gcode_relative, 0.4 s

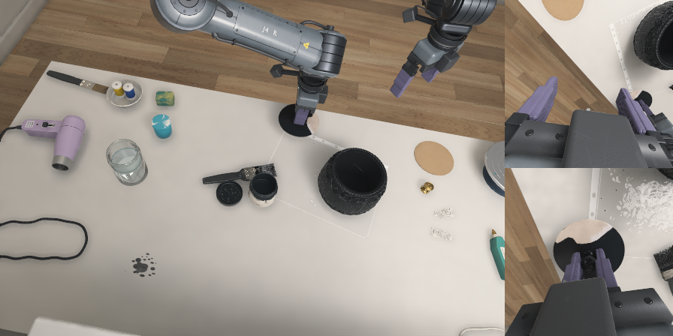R 265 -222 66, 0 0 -100, 76 -65 0, 24. L 392 -20 220, 0 0 -100, 0 -100 0, 94. Base. Camera 659 -675 799, -38 30 -88, 51 86 8

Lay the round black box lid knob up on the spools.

T1 G91 G1 X-60.6 Y-70.2 Z19.4 A0.0 B0.0 C0.0 S0.3
